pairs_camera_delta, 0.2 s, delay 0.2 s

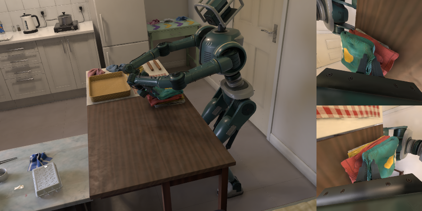R -40 -124 1886, 77 55 33, 62 -76 -18, 12. L -12 -69 1781, 67 41 62, -63 75 19, 14. Base. Camera 1656, -9 -87 -48

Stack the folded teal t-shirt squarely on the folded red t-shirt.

R: position x=+0 y=-3 z=-1 rotation rx=-0.2 ry=+0.3 rz=+0.5 grip=+2 | L: position x=+1 y=-3 z=-1 rotation rx=-0.3 ry=-0.8 rz=+0.5 grip=-1 | base forward=+0 left=+0 turn_left=+0.0
